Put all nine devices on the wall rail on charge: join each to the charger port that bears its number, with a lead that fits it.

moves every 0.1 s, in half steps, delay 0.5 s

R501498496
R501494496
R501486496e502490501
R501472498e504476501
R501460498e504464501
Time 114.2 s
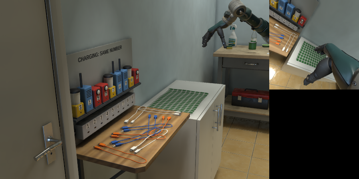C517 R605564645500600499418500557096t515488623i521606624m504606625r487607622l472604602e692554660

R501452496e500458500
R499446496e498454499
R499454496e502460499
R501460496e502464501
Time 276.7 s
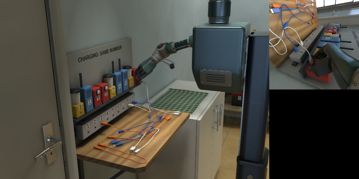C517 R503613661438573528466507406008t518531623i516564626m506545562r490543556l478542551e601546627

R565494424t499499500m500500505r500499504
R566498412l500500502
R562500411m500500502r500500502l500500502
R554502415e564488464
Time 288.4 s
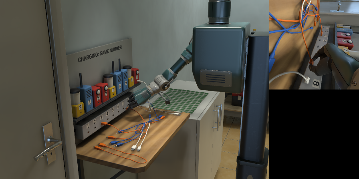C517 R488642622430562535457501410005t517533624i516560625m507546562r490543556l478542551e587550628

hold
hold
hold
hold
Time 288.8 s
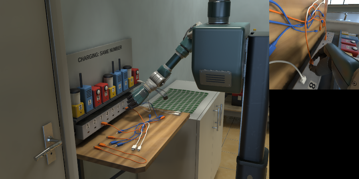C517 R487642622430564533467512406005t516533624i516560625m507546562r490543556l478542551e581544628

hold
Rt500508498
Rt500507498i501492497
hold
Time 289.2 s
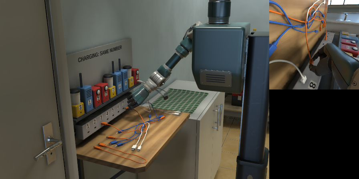C517 R488642622430564533467512406005t516533624i516560625m507546562r490543556l478542551e581544628

Rt500506498i501493498
hold
Ri500494499l501499500
Rm500499501
Rt500505499l501499501
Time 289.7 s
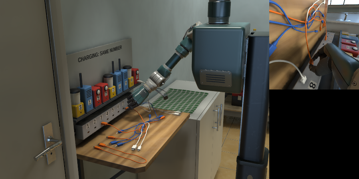C517 R488642622430564533467512406005t516532624i516560625m507546562r490543556l478542551e581544628

hold
Rr500499501
hold
hold
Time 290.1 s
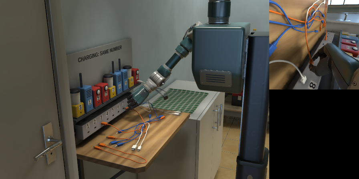C517 R488642622430564533467512406005t516533624i515561625m507545563r490543556l478542551e581544628

hold
hold
hold
hold
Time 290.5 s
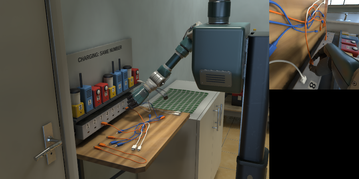C517 R488642622430564533467512406005t516532624i515560625m507544563r490542557l478541552e581544628

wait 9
Rt499505499i501493498m500500501
hold
hold
hold
hold
R501498498493502502500
R501498498485506503500
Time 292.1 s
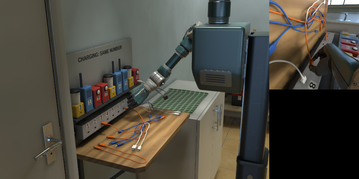C517 R488642622430564533467512406005t516532624i516560625m507544563r490542557l478541552e581544628

R502500497482506504500
R501500496485506503500
R500498497490504503500
hold
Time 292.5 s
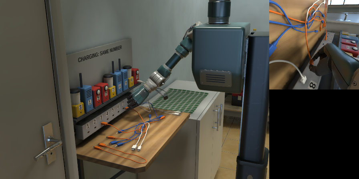C517 R488642622430564533467512406006t515532624i516560625m507544564r490542557l478541552e581544628

hold
hold
hold
hold
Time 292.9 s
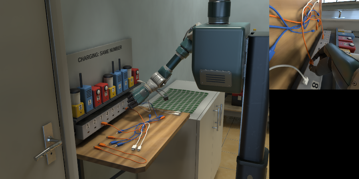C517 R488642622430566528463501407006t515532624i516560625m507544564r490542557l478541552e581546628

hold
R502500497496506499500
R504500495494512498500
R501498496496508499500
R498498499
R496498499
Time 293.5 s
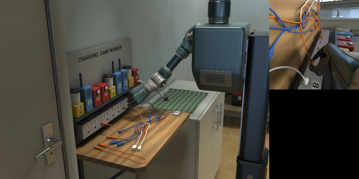C517 R488642622430566528463499407006t515532624i516560625m507544564r490542557l478541552e581546628

R496498499
R497498500
R497498500
R496498499
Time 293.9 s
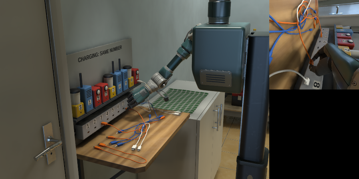C517 R488642622432567529458496409006t515532624i516560625m507544564r490542557l478541552e582546628

R496498499
hold
R498498499
hold
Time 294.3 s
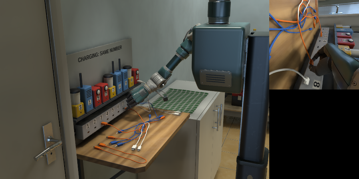C517 R487642623432567529458496409006t515532624i516560625m507544564r490542557l478541552e581546628

hold
Rt501507498i501492497
Rt501509498i501491497m499500499r500501499
Rt501510497
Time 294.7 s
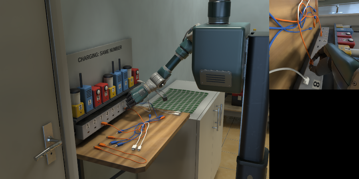C517 R486642623432567529458496409006t515532624i516560625m507544564r490542557l478541552e580546628

Rt501505498i501495498
Rt500506498i501494498
Rt500505499i501494498
Rm500500501
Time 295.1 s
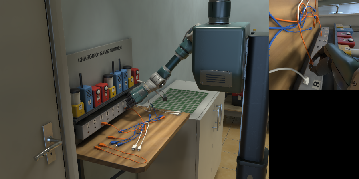C517 R486642623432567529458496409005t515532624i516559625m507544564r490542557l478541552e580546628

R500500497500502503500t500508498i501491497
R498500499499502504500t500509498m500501500
R498502503499502504500t501511497i502490497
R495500503t500509497i501491497l500501499
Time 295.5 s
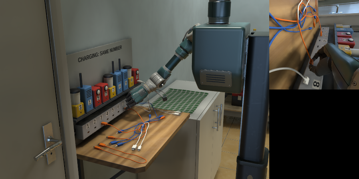C517 R486642623432567529458496409005t516532624i516560625m506544563r490543556l478541552e580546628

R492498504t500511497i502488496
R491498505t500513496i502486495
R491498505t501515495i503483494
R493500505t501518494i503481492
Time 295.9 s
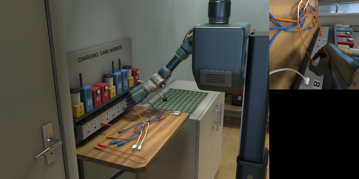C517 R486642623431566529457495410005t516532624i516559625m506545563r490543556l478541552e581547628

R495498506t501520493i503479491m500500499
R496498505502500501500t501520493i504478491
Ri504478491
hold
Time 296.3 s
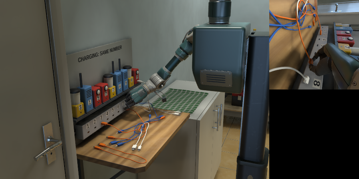C517 R485643624431566529457494410005t516533624i516560625m506545563r490543556l478542551e580548628

hold
R496500502
R493500502t503530486i500469483m500500501
R491500505t504533484i501466481
